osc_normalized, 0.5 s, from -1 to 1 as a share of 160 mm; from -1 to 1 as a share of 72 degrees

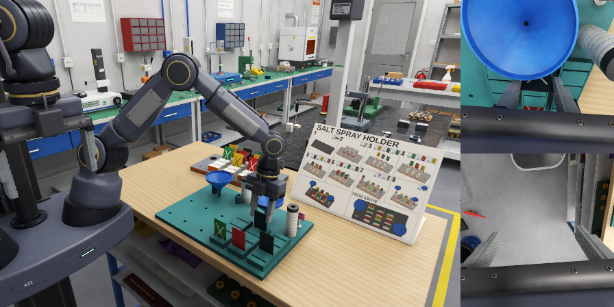R 376 -29 381, 0 0 -100, 0 100 0, 110. L 449 465 81, 0 -17 -99, 100 2 0, 44. Base. Camera 869 -176 601, -60 70 -39, 76 65 0

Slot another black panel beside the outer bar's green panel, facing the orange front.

[0.000, 0.000, 0.000, 0.000, 0.000, 0.000, -1.00, -0.001, 0.002, 0.141, -0.001, 0.001, 0.000, 0.38, 0.000, 0.000, 0.000]
